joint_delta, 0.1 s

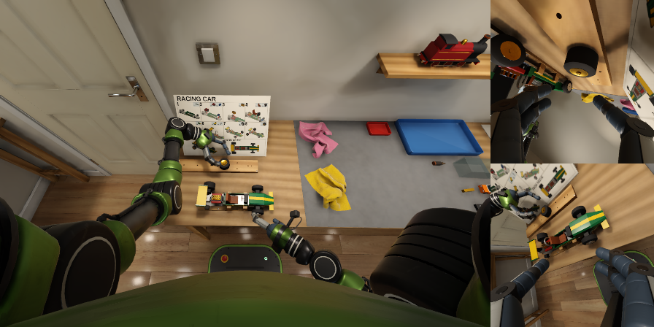R joints -42 -59 140 68 -13 88, 242 -68 991, 55 34 -76, -23 -81 -53, 69, tips 0 -44 145, 12 43 146, -12 42 146. L joints 7 26 55 59 -84 158, 545 104 893, -53 -66 -54, 83 -54 -17, 62, tips 0 40 146, 12 -39 147, -12 -39 147. Torso joints 697. Base. Head 0 62. Camera 96 0 1684, 47 0 -88, 0 -100 0

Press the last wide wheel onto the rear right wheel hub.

R501500500500500500501t500500500i500500500m500500500 L502501487506508493501t500500500i500500500m500500500 B500500500
